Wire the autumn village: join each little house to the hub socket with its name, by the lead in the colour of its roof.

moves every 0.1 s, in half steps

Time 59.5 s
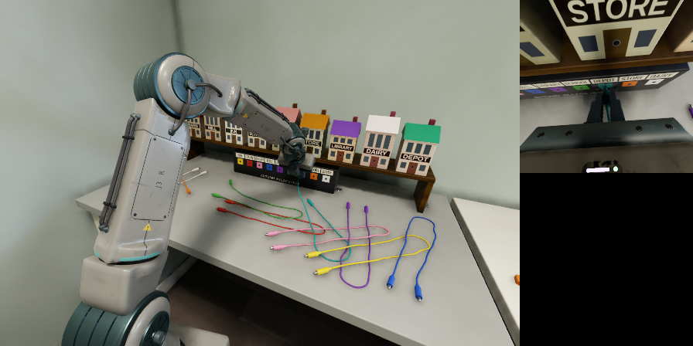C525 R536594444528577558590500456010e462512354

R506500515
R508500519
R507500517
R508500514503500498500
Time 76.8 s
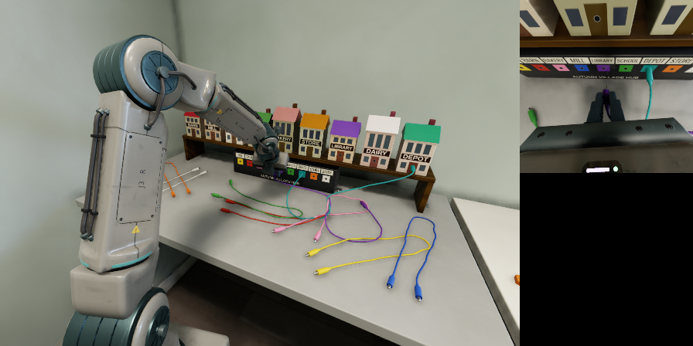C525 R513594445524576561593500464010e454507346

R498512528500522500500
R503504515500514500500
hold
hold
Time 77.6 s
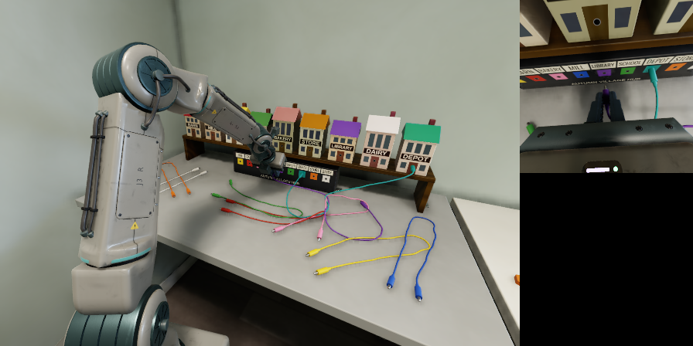C525 R513595448529576558590500456010e449509351

R510500525
R511502526
R508500519
R509498516503500500500
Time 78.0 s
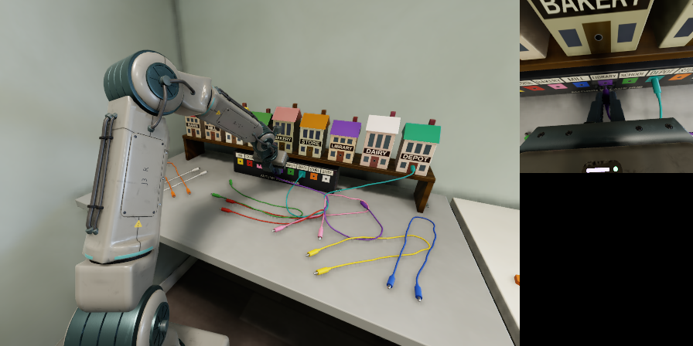C525 R515595453528576558590500456010e450512355

R509498516
R510500518
R510500522502500499500
hold
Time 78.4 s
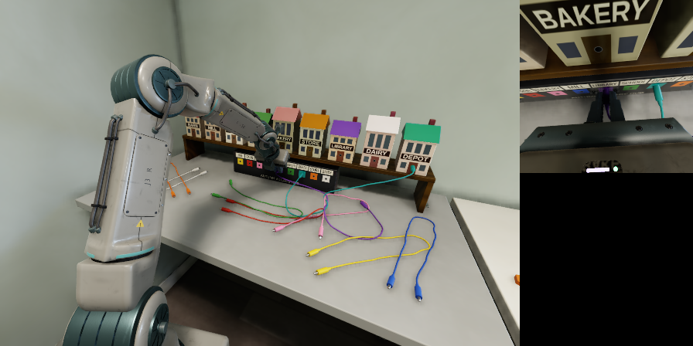C525 R516595455528576559590501457010e452513358

R506500513
hold
hold
hold
R502500503
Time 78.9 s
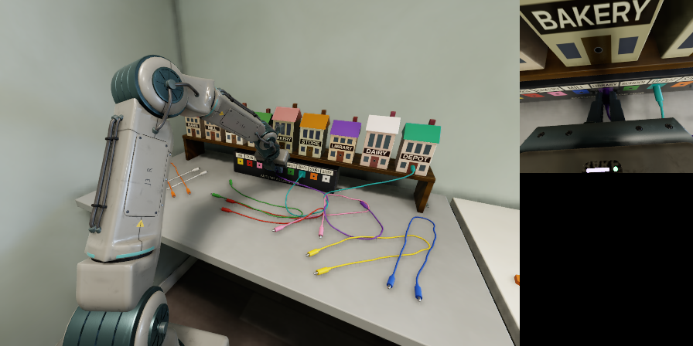C525 R516595455528576559590501457010e452513358

R499500498502502499500e491498501
R500500497500502500500
hold
hold
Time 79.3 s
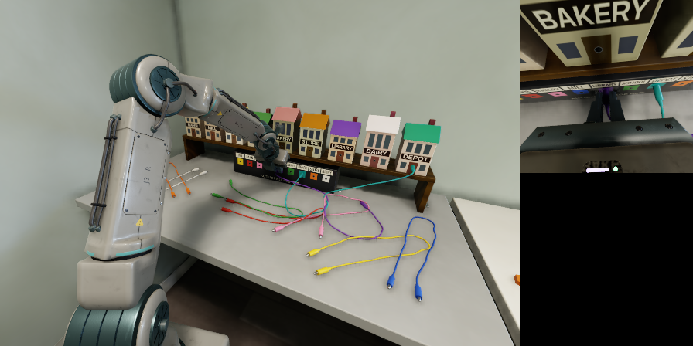C525 R516595455529576559590500456010e450513358

R499500498500500500514
hold
hold
hold
R500498497
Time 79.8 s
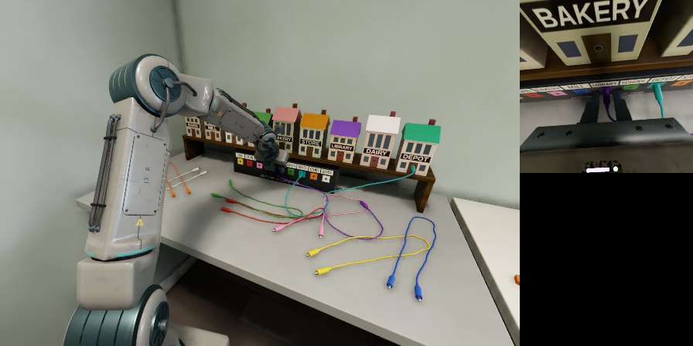C525 R516595455529576559590500456024e450513358

R498488490500496500500
R498476480500494500500
R511464463500492500500
R526460450498490501500
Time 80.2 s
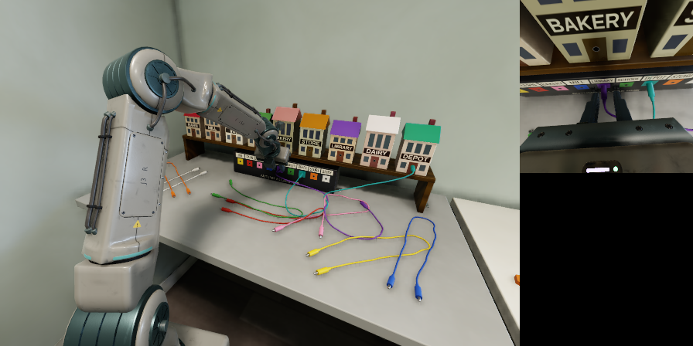C525 R517590451526576560591500459024e451510352

R548462440498490501500
R567470439500490500497
R584480442500488500500
R591488449500486500500
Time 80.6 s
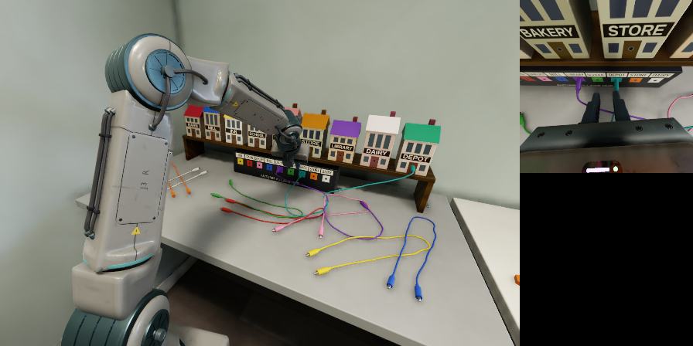C525 R531583438521576562594500467021e459507344

R594498454500486500500
R596504455500486500500
R595508458500484500500e564528521
R597512461500482500500
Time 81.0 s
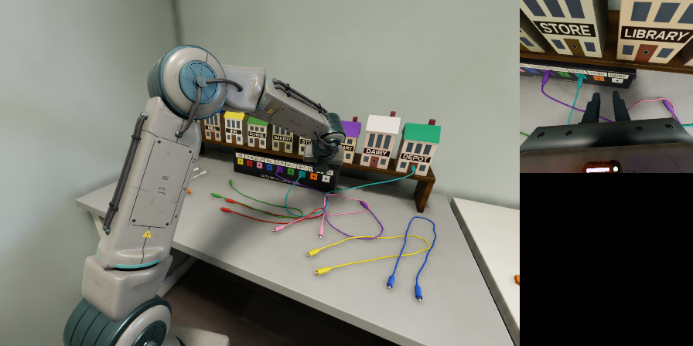C525 R551584428514576564598500478021e472511347

R598518466500482500500
R598520466500480500500
R592524470500478500500
R585530472500478500500
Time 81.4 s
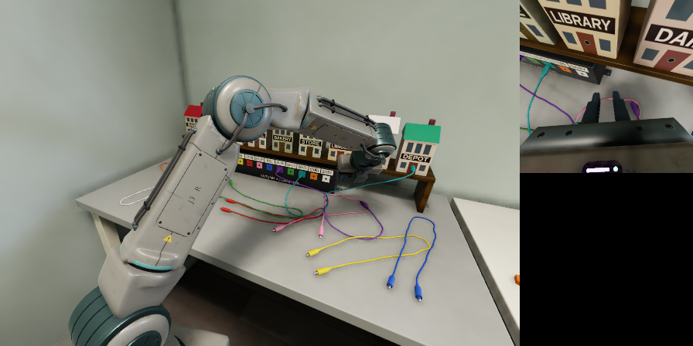C525 R572588421504576565600500494021e491522350

R572534477500478500500
R556536483500478500500
R535532490499478498500
R517526496500480500500
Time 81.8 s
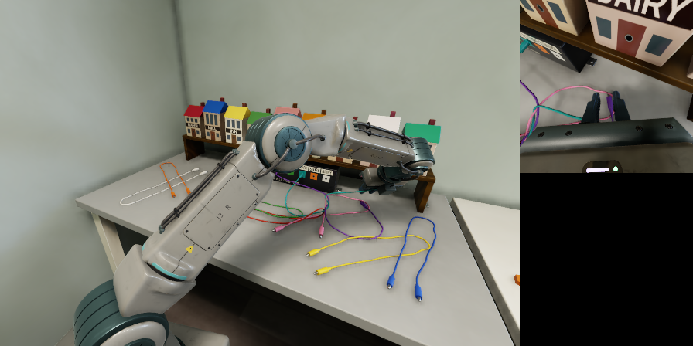C525 R585596417493577564599500511021e507535350

R504514499500486500500
hold
hold
hold
